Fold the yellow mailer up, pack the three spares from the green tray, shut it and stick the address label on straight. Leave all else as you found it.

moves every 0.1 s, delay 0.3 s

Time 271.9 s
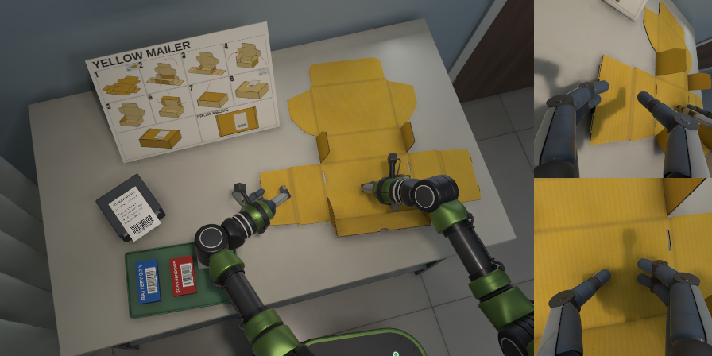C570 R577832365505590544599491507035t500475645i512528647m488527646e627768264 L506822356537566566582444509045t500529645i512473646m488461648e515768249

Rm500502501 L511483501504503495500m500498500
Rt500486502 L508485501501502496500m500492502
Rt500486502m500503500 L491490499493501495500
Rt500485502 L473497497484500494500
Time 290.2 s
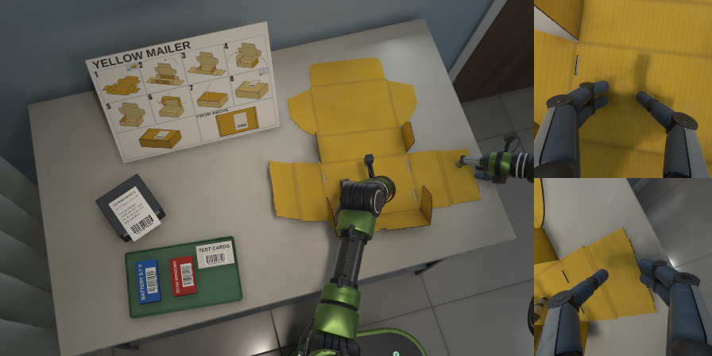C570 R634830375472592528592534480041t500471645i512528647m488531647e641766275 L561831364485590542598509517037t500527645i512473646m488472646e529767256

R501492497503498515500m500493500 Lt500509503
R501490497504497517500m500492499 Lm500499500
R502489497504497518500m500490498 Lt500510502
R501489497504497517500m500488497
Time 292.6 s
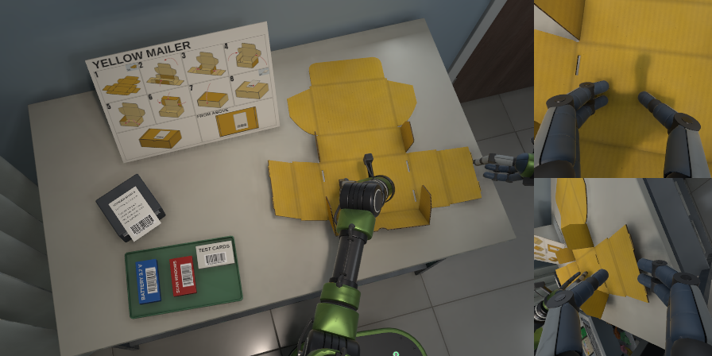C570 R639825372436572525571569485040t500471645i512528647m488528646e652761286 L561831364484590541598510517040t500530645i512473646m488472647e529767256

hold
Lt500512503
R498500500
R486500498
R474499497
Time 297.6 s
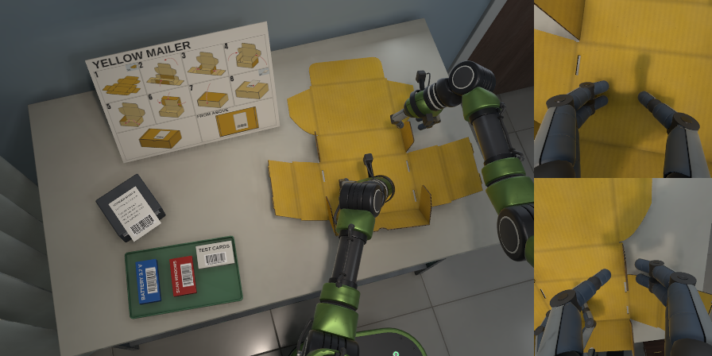C570 R594816399499600507599500512031t500476645i512523647m488524646e624745313 L561831364484590542598509517040t500530645i512473646m488472647e529767256

Rt500505500i500495500m500496500
Rt500505500i500495500m500496500
Rt500505500i500495500m500496500
Rt500505500i500495500m500496500
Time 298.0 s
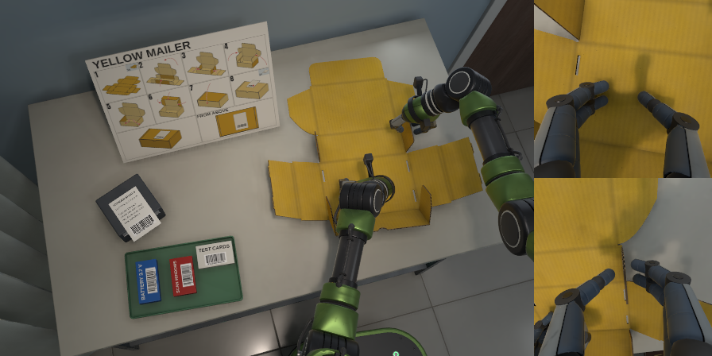C570 R594821399499600507599500512020t500481645i512518647m488520646e624744314 L561831364484590541598509517040t500529645i512473646m488472647e529767256

Rt500505500i500494500m500496500 Lt500509503
Rt500505500i500494500m500496500
Rt500505500i500494500m500496500
R501498498504500501500t500505500i500494499m500496500
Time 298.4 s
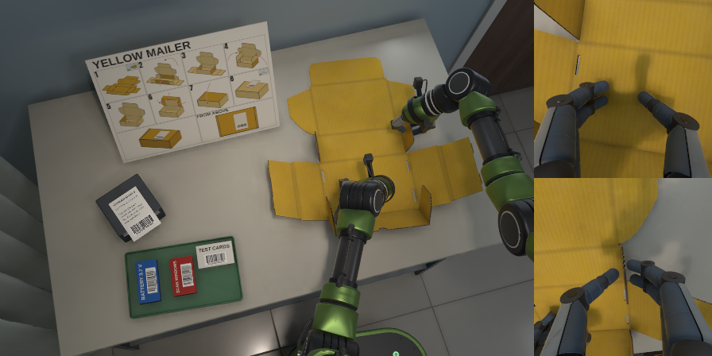C570 R594821399499600507599500512009t500487645i512512647m488515646e624744314 L561831364484590541598509517040t500529645i512473646m488472647e529767256

R501496495508500502500t500500499i500499499m500496500
R502494489514500502500t500499499m500496500
R503493484519500503500m500496500 Lt500510501
R503492480522500503500m500495500
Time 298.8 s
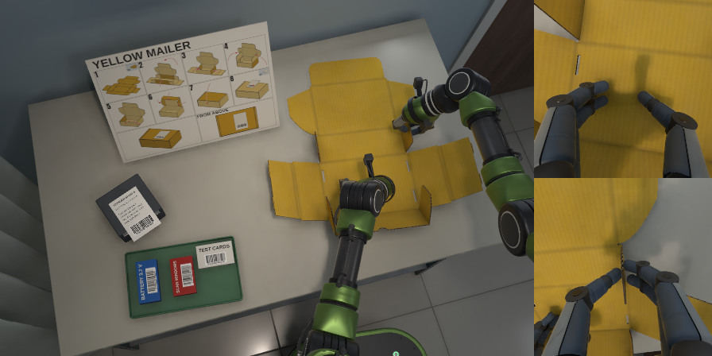C570 R594821399499600509599500512001t500491646i512508648m488511646e624746311 L561831364485590541598509517040t500529646i512473646m488472647e529767256

R503493478524500504500m500500499
R503494478525500504500t500509496i500493497m500494497
R503496477526500504500t500518491i500486494m500488494
R503498476527500504500t500523487i500482491m500483492
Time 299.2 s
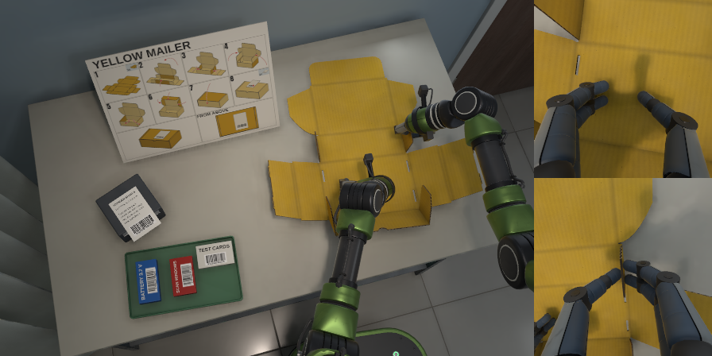C570 R595819394496596529599500512001t500489645i512508647m488508647e627759293 L561831364485590542598509517040t500529646i512473646m488472647e529767256

R504500474526500503500t500521488
R504502472519500503500m500484492
R504504471t500520489
R504507470501500500500
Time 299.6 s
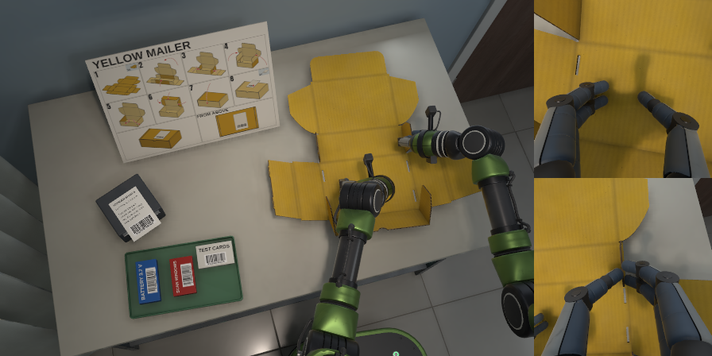C570 R595817388493583555599501512000t500492644i512507646m488507646e630767272 L561831364485590541598509517040t500529645i512473646m488472647e529767256

R503511470495500499500
R503516471491500499500 Lt500508502
R502520474489500499500
R502523481490500499500
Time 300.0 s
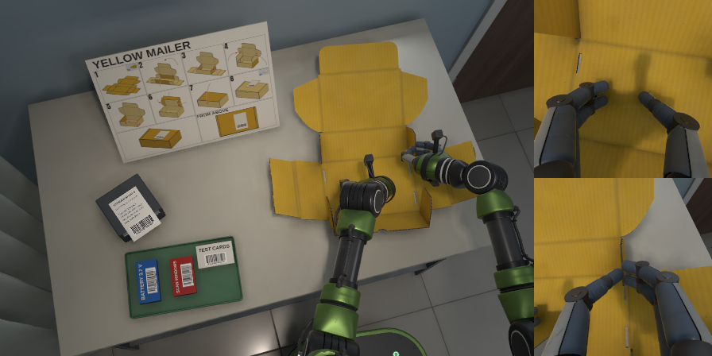C570 R597818380492576565599500512000t500492644i512507645m488506646e632769261 L561831364485590541598509516041t500530645i512473646m488472647e529767256

R501523488491499499500
R500519494
Lt500507502
hold
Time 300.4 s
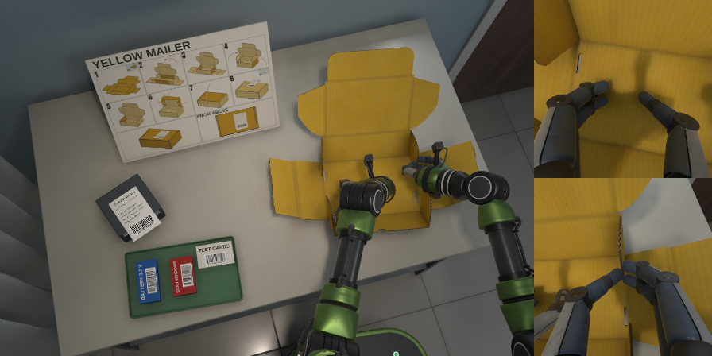C570 R597823373493581558599501511000t500493644i512507645m488507646e632769258 L561831364485590541598509516041t500530646i512473646m488472647e529767256

hold
Lt500506501
hold
R499509503
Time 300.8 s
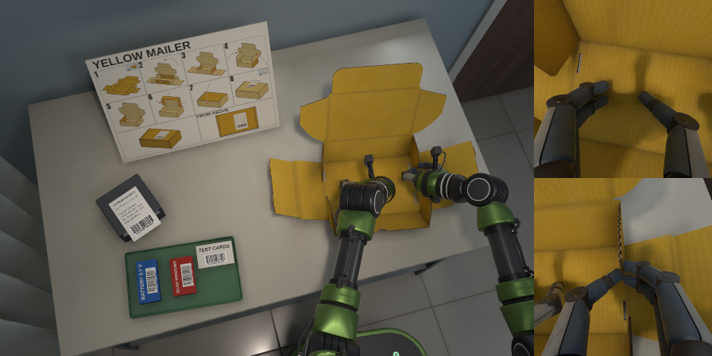C570 R597825371493583556599501512000t500493644i512507645m488507646e632769258 L561831364485590541598509516041t500530646i512473646m488472647e529767256

R499514503
R499519503
R499522503 Lt500505502
R499520503t500519490m500483491
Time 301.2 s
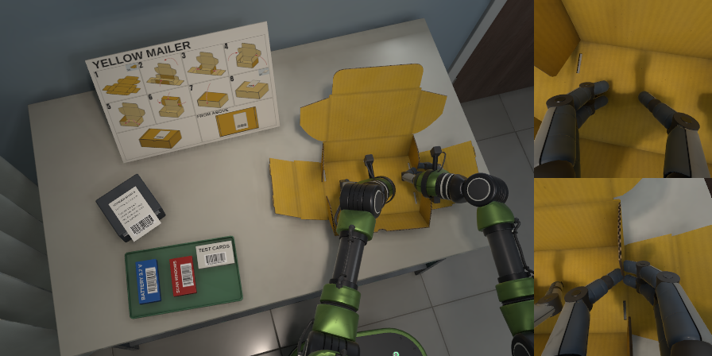C570 R597825371493583555599501512000t500493644i512507645m488507646e632769258 L561831364485590542598509516041t500530645i512473646m488472647e529767256

R500514503 Lt500504501
Lt500503501
hold
R499505502
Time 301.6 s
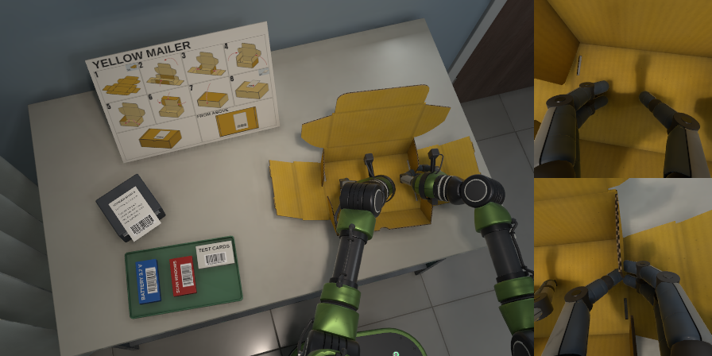C570 R597830371493583555599501512000t500493643i512507645m488506646e632769259 L561831365484589542598509517042t500531646i512473646m488472647e529767256

Lt500502501
L498505496t500497500i500504500m500504500
L499487497t500495500i500505500m500505500
R499504503 L499466497498501500500t500494499m500505500
L499448500498502491500t500494499i500505500m500505500
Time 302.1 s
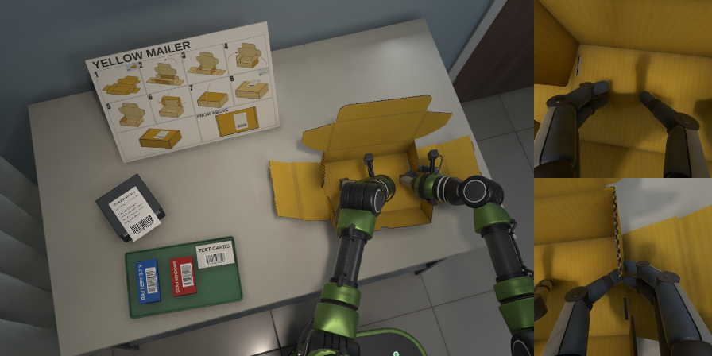C570 R597831371493583555599501512000t500493643i512507645m488506645e632769259 L561831365484589542598509517041t500531646i512473646m488472647e529767256

L498441500497502481500t500494500i500505500m500505500
R499503499i500482492m500487494 L495444497495503471500i500505500m500505500
L492449493494504465500t500496500i500505500m500505500
L486460483494505462500t500495500i500505500m500505500
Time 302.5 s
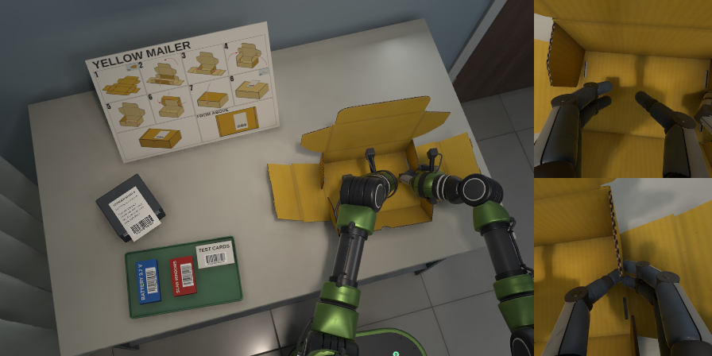C570 R597831372493583555599501512000t500493644i512507645m488504644e632769260 L561819364491591539599503516028t500524645i512479646m488478647e528767255

L480471472494505460500t500494500i500505500m500505500
L475484463494505460500i500505500m500505500
L473492459494505459500t500495500i500505500m500505500
L474502457494505459500t500495500i500505500m500505500
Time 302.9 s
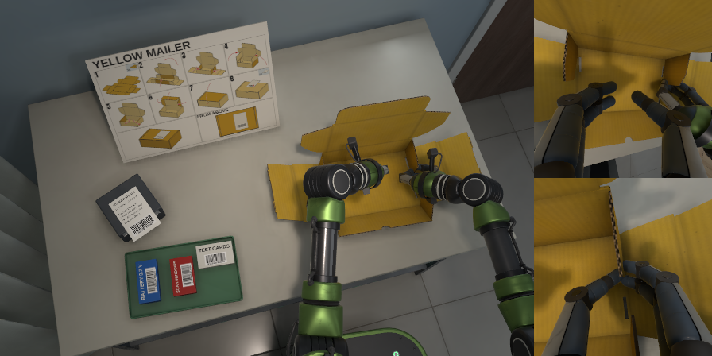C570 R597831372493583555599501512000t500493644i512506645m488504644e632769260 L558805360529590532593466512017t500518646i512485647m488484647e524768254

L476511458494505461500t500495500i500505500m500505500
L483521463495504469500t500495500i500505500m500505500
L490527473497502478500t500494500i500505500m500505500
L495522491t500494500i500505500m500505500
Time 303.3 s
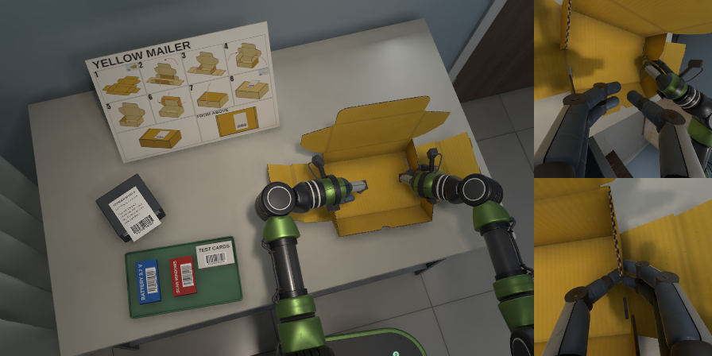C570 R597831372493583555599501512000t500493644i512507646m488504644e632769260 L551804347567571523570430512006t500513646i512490647m488489647e521769248

L497513509t500497499i500502499m500503499
L497506524t500490495i500505498m500509497
L498504532t500487494i500505498m500510496
L498505535499499500500t500494498i500501500m500504499
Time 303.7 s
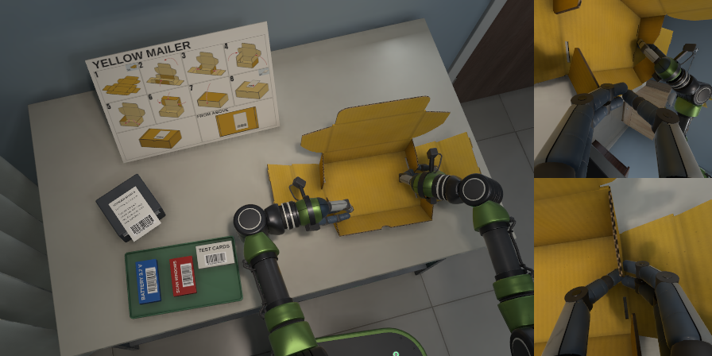C570 R597831372493583555599501512000t500493644i512507646m488504644e632769260 L548810342580557520556418512000t500508646i512499645m488495647e519768250

L498506535499498500500t500498499i500499500m500501500
L498508533500497500500t500498499m500499500
L499511530500495500500t500498499i500501500
Ri500482490m500488494 L499514525500493500500t500497499i500501500m500500499
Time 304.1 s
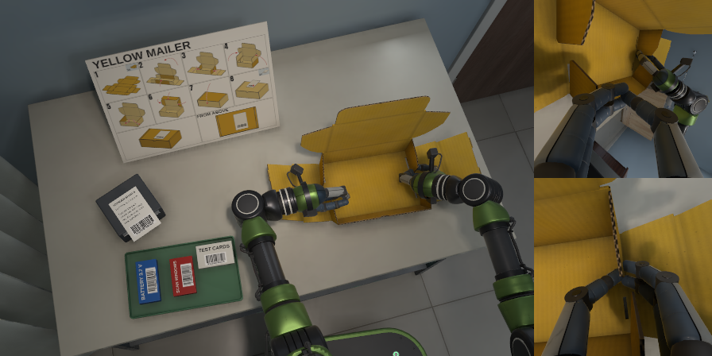C570 R597831372493583555599501512000t500493644i512506646m488504644e632769260 L547811352580557520556418514000t500506645i512498646m488498646e516766261

L499515520500492500500m500501500
L499514513501493501500m500500501
L499512507500494501500m500500501
L500509503t500498499m500498500
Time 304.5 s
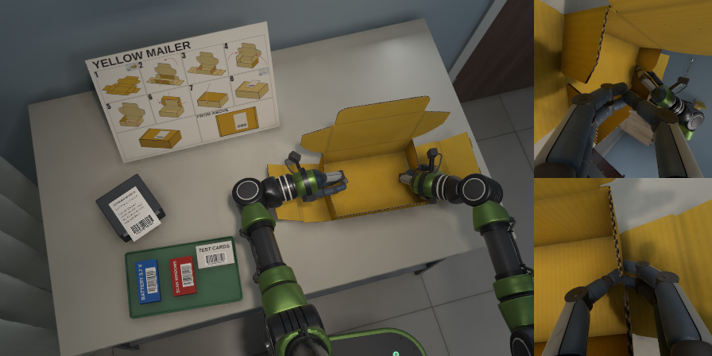C570 R597831372493583555599501512000t500493644i512506645m488504644e632769260 L547815361578557524554418517000t500506645i512498646m488499645e515763268

L500509501500498500500i500498501
L501508501
Li500497501
hold
